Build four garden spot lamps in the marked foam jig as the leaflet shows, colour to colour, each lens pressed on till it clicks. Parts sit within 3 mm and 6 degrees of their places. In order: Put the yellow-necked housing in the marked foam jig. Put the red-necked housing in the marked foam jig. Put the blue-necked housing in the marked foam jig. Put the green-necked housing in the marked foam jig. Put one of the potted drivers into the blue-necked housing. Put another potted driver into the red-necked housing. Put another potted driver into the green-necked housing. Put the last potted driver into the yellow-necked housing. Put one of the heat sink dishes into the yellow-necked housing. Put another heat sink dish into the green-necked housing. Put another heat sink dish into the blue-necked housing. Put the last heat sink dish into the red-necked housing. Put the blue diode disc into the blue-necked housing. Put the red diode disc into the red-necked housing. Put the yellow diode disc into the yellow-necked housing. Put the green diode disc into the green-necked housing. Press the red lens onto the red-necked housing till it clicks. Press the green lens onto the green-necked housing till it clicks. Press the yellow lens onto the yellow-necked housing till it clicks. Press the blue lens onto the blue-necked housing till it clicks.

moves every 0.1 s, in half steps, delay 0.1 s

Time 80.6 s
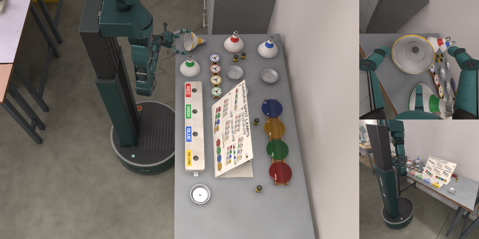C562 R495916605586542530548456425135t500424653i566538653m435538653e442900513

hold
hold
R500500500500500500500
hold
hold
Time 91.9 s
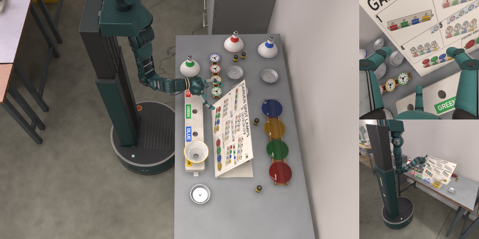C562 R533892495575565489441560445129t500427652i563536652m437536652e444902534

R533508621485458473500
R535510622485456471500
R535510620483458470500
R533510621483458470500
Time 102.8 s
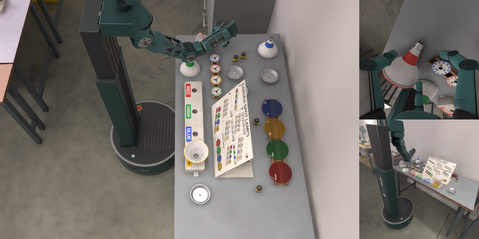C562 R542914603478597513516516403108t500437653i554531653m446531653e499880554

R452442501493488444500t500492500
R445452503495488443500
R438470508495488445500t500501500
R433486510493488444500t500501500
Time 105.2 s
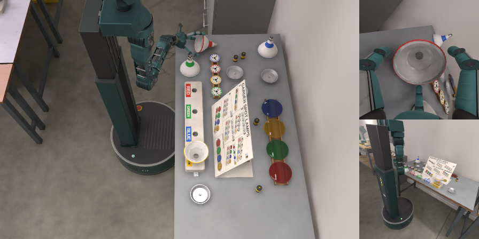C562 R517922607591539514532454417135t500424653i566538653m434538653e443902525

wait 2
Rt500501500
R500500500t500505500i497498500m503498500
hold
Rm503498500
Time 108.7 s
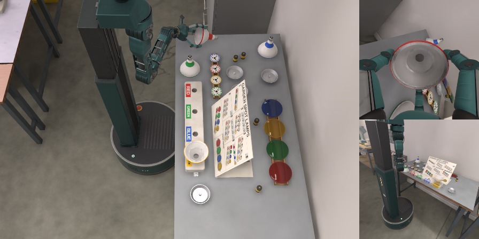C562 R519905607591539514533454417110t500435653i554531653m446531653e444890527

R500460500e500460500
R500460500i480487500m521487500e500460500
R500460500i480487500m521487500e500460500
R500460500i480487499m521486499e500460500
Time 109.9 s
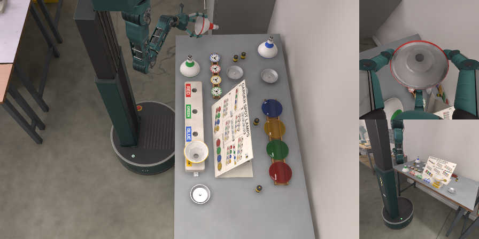C562 R519884607591539514532454417110t500435653i554531653m446531653e443866526

Ri481487499m521486499
Ri480486499m521486499
R499498496501500502500i481486499m521486499
R498498477503508511500i481486499m521486499
R499500452507516521500i481486499m521486499
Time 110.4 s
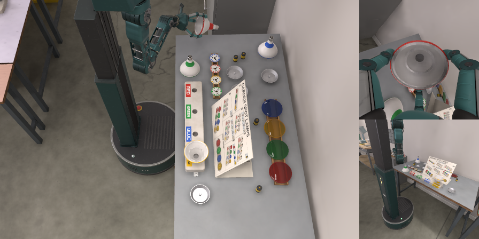C562 R519884607591540514533455417110t500435653i554531653m446531653e443866526

R497504429512526532500i481486499m520486499
R495506412515532542500i481486499m520486499
R494504403515536544500i481486499m520485499
R490506402515538544500i481486499m520485499
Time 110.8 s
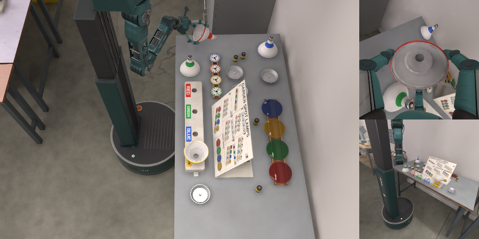C562 R518885592581559503526469409110t500435653i554531653m446531653e440865523

R487506403515540542500i481486499m520485499
R484506402515542542500i481486499m520485499
R482504402514544539500i481486499m520485499
R478504399514544539500i481486499m520485499
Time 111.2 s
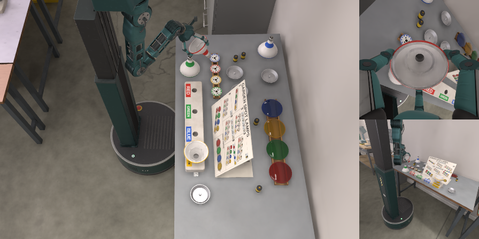C562 R515887570556582492505487401110t500435653i554531653m446531653e434865523

R474506399515544537500i481486499m520485499
R470506400515546537500i481486499m520485499
R461508400515548535500i481486499m520485499
R459508401516548531500i481486499m520485499
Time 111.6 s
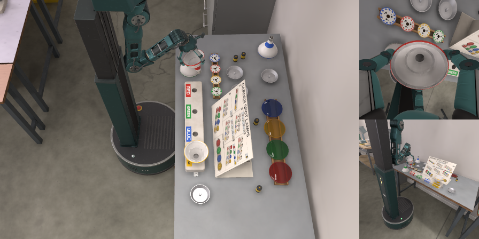C562 R508889548526596489474496403110t500435653i554531653m446531653e431865529

R456510411517548528500i481486499m520485499
R460512427514544523500i481486499m520485499
R471518455508532515500i481485499m520485499
R486520477504520507500i481485499m520485499
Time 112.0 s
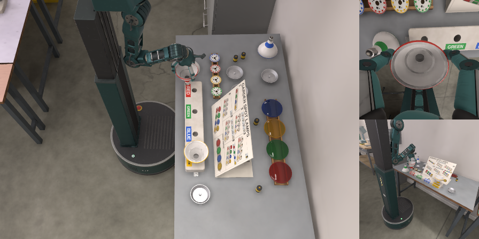C562 R498891529504600498443500418110t500435653i554531653m446531653e432865537

R494512490501510504500i481485499m520484499
R499504498499502502500i481485499m520484499
Ri481485499m520484499
Ri482485499m520484499
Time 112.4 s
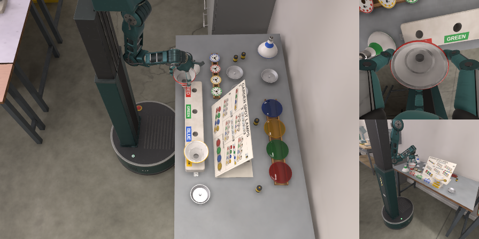C562 R496894527500600500436500423110t500435653i554531653m446531653e431864539

R507500498i482485499m520484499
R529502493501500498500i482485499m520484499
R550504491501500496500i482485499m520484499
R561506490503500497500i482485499m519484499
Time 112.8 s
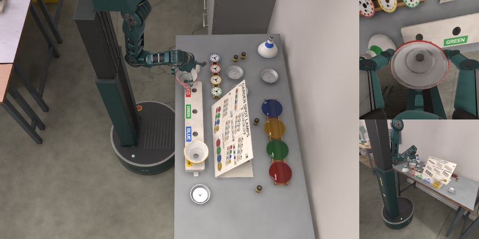C562 R500894526500600500436501423110t500435653i554531653m446531653e433865537

R557510489503500497500i482485499m519484499
R535520493i482485499m519484499
R511528497i482485499m519484499
R500536500i482485499m519484499
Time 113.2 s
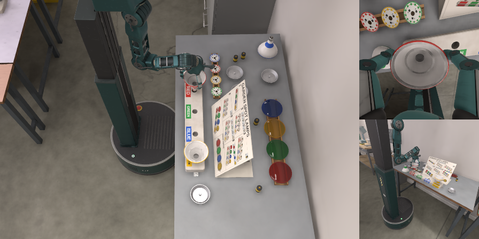C562 R510898524502600502436503423110t500435653i554531653m446531653e441866533

R498538501i482485499m519484499
R500534500i482485499m519484499
R500528500501500498500i482484499m519483499
R500516500i482484499m519483499
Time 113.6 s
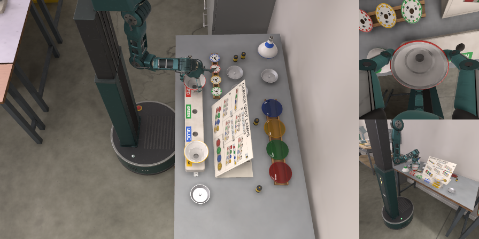C562 R510905524502600502436503423110t500435653i554531653m446531653e439866534

Ri482484499m519483499
Ri482484499m519483499
Ri482484499m519483499
Rt500512500i487489500m513488500
Rt500504500i496497500m504497500
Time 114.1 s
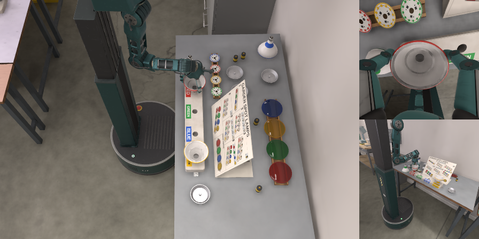C562 R509907524503600502436504423110t500435653i554531653m446531653e438866535

Rt500499500i501500500m499500500
Rt500499500
Rt500498500i501501500m499501500
Rt500498500i501501500m499501500
Rt500495500i506503500m495503500
Rt500494500i507504500m493504500
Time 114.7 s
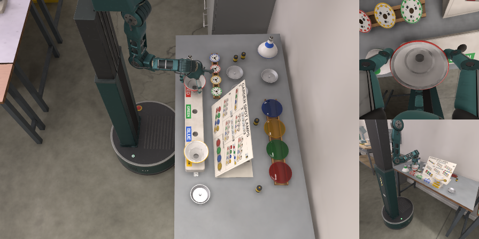C562 R509907524503600502436504423117t500431653i556533652m443533652e438866535

Rt500497500m495503500
hold
hold
hold
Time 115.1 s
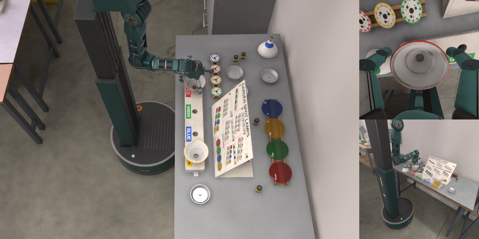C562 R509907524503600502436504423128t500427653i563536652m437536652e438866535

R500496500
R500476500
R504456501499498498500
R517446507496492484500
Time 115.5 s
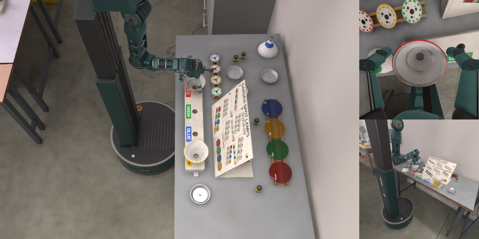C562 R510903524503600502436504423128t500427653i563536652m437536652e438866535

R535442516493486471500
R563442528492478461500
R585446538491474452500
R598456542492474448500
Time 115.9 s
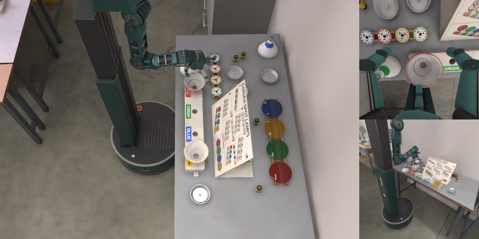C562 R521890528527596499449513415128t500427653i563536652m437536652e439866534

R606466544492476448500
R608476546490476447500
R608480546490476447500
R608482546490478447500
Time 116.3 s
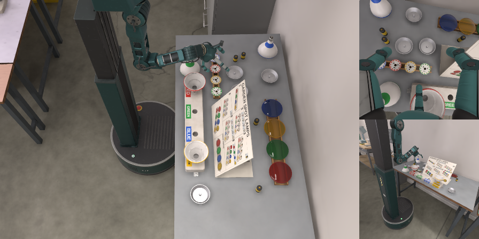C562 R545883539562579500473522406128t500427653i563536652m437536652e443866532

R607484548490480447500
R608486551488482447500
R608486551487482449500
R608484553487482451500
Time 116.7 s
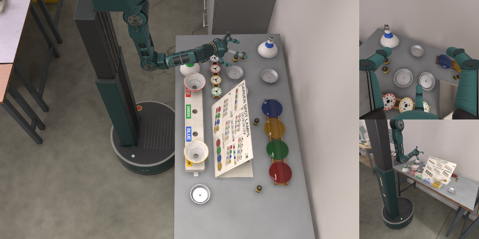C562 R569878550587549505495519402128t500427653i563536652m437536652e452866531

R606482552484484452500
R602482551484488454500
R595482547486490459500
R575484537488492470500
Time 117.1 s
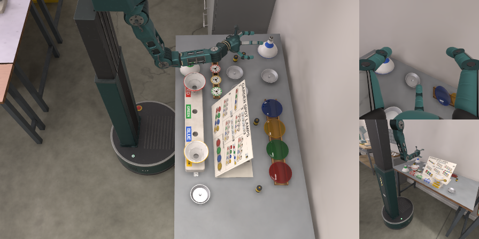C562 R592873561598518512511507401128t500427653i563536652m437536652e469863533

R549490526491494479500
R524496511
R506498502
R498498499500500500500
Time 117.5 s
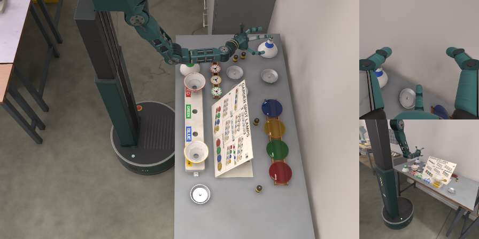C562 R601871566599505514514500401128t500427653i563536652m437536652e482858535

hold
B502500502
B511500513
B525501530
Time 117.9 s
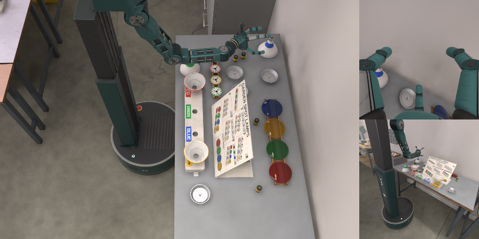C562 R601870567599505515515500401128t500427653i563536652m437536652e482858535

R508504502 B536501545
B539502547
R509508503 B533501540
B519500522
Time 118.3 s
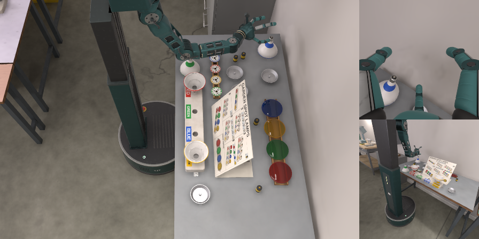C562 R612871590596506527527500404128t500427653i563536652m437536652e495858541

R487492499
R483488494
hold
hold
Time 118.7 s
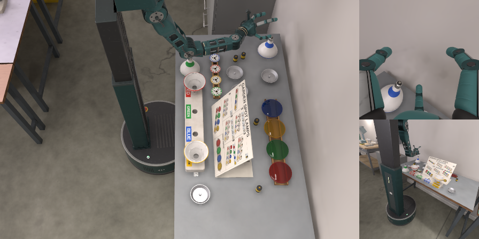C562 R611870593595505529530500404128t500427653i563536652m437536652e499858544

R511506500
hold
hold
hold
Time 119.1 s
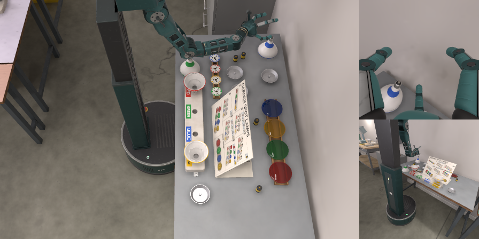C562 R613871593595506529529500404128t500427653i563536652m437536652e499858543

hold
hold
R504506502
R504516502e500514500
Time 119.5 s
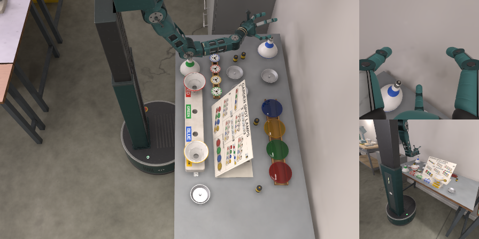C562 R612871593595505529529500404128t500427653i563536652m437536652e499858543

R500526500e500530500
R498536499e500540500
R498546499e502540501
R500550500e502540501
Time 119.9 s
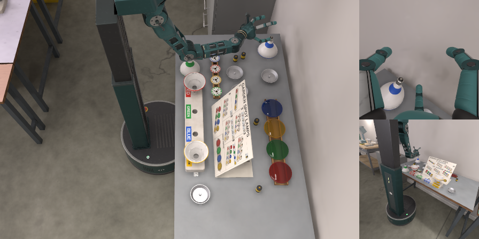C562 R612878593595505529529500404128t500427653i563536652m437536652e499864544

R502546501e502540501
R502542501e500540500
R500540500e500540500
R498538499e500540500
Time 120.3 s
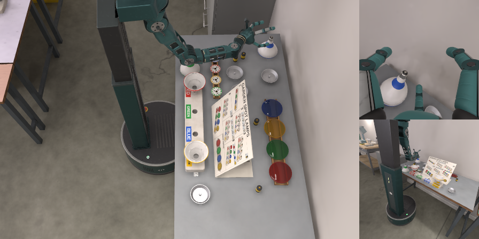C562 R613888593595505529529500404128t500427653i563536652m437536652e499872544

R500538500e500540500
R500542500e500540500
R500540500e500540500
R500538500e500540500
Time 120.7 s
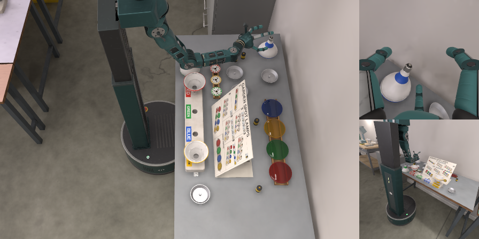C562 R612897593595505529529500404128t500427653i563536652m437536652e499881544

R500538500e500540500
R500540500e500540500
R500534500e498540499
R500522500e498536499
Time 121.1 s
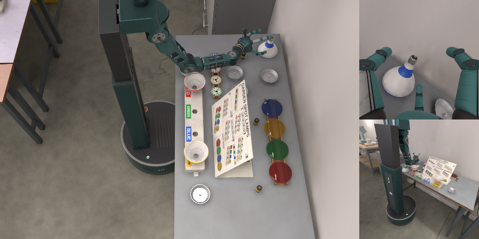C562 R612906593595505529529500404128t500427653i563536652m437536652e499890544

Re498520499
R503502497
R503502497
hold
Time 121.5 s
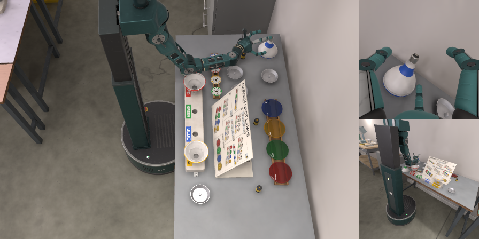C562 R612906593595505529529500404128t500427653i563536652m437536652e499893544

hold
hold
Rt500509501i493496501m507496501
Rt500514502i489494502m511494502
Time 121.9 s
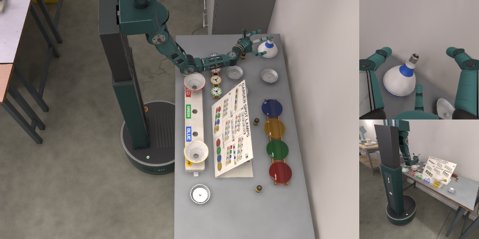C562 R612906593595505529529500404128t500427653i563536652m437536652e499893544

Rt500513502i489494502m511494502
Rt500509501i489494501m511494501
Rt500506500i489494501m511494501
Rt500504499i490494500m511494500
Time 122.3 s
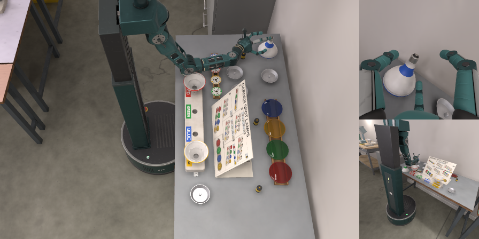C562 R612906593595505529529500404098t500442655i550529654m451529654e499893544

Rt500503499i491495500m510494499
Rt500504498i492495500m510494499
Rt500504498i493496500m510494498
Rt500503499i493496500m509495499
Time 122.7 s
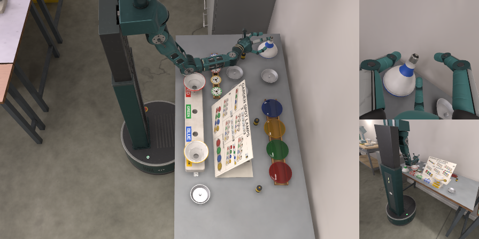C562 R612906593595505529529500404077t500448653i539522655m463521654e499893544

Ri493496500m508495499
Ri493496500
R504504500i488493499
R521514503i488493499m502499500
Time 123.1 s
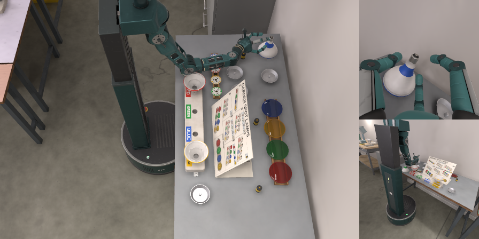C562 R612906593595505529529500404062t500450652i531518655m472516653e499893544

R537524506i488493498
R542528508i491495498
R542524510
R532514512
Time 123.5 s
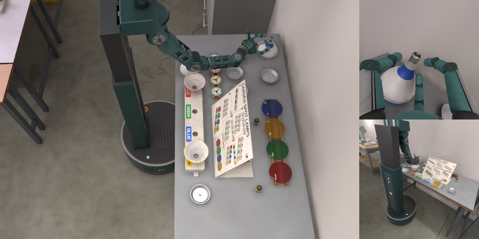C562 R620911595595505529529500404051t500450652i517510653m473516653e508889546

R518506513
R507504508
hold
hold
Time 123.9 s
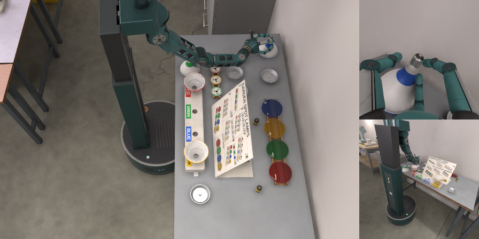C562 R624913597595505529529500404050t500450652i516509652m473516653e515883548

hold
Rt500513500
Rt500514502
Rt500514502
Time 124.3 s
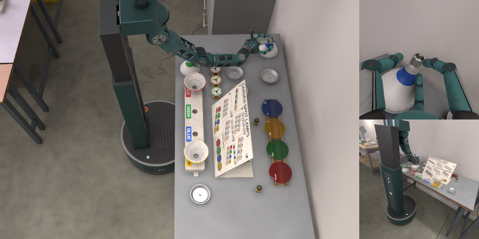C562 R624913597595505529529500404045t500456653i516509652m473516653e515883548

Rt500514501
Rt500517499
Rt500515498
Rt500519496
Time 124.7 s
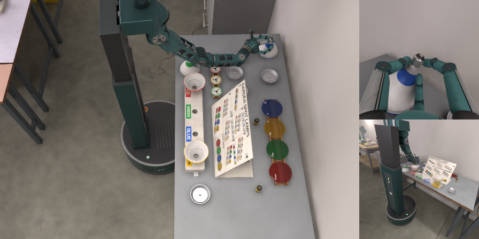C562 R624913597595505529529500404036t500471655i516509652m473516653e515883548

R500500500t500521493i498499500
Rt500524491i497498500m502499499
Rt500527488i496498500
Rt500528487i495497499m504498498
Rt500528486i493496498m505497498
